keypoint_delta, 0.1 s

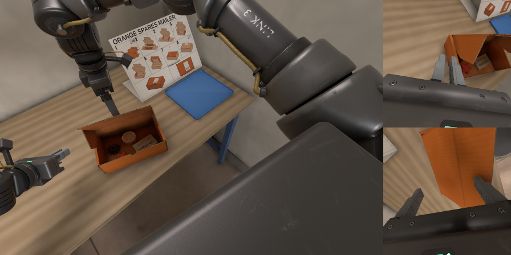R -252 427 407, 0 100 0, 40 0 -91, 105. L -404 521 267, 4 62 78, 99 -13 5, 11. Base. Camera 688, 0 82 57, 100 0 0

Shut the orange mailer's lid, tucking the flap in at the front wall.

R500500500499501505503501496 L480525495548467505549468520 B500500500
